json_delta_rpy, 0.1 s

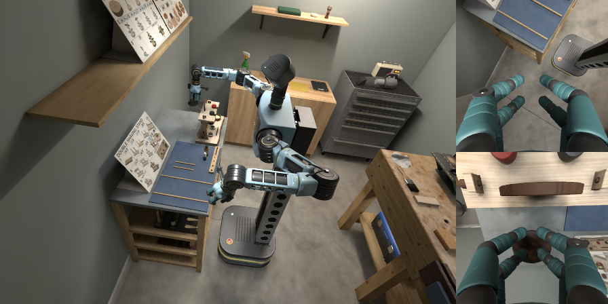R 518 -425 262, 0 0 -100, 4 100 0, 12, tips 18 -14 131, 19 14 131, -19 14 131, -19 -14 131. L 263 419 340, 24 -26 -93, -87 -48 -9, 21, tips 19 18 131, 19 -19 131, -19 -19 131, -19 18 131. Base. Camera 249 1031 1155, 0 -74 -67, -99 -9 11

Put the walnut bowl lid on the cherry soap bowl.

{"right": {"position": {"x": 0.4, "y": -6.3, "z": 9.1}}}
